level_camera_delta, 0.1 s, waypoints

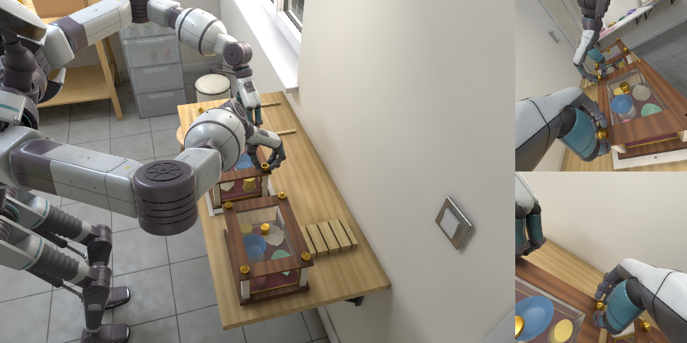R 33 896 964, 1 100 -1, 98 0 21, 22, tips 20 36 152, 33 78 154, 8 78 154. L -27 895 1187, -1 100 1, -50 -1 87, 23, tips 22 -35 154, 34 -79 154, 8 -78 154. Base. Camera 1067, 1 70 72, 100 -1 0

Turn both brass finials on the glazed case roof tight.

R500501499501452501499t500502500i500500500m500500500 L498500500499448498501t499500500i500499500m501498501 B500500500
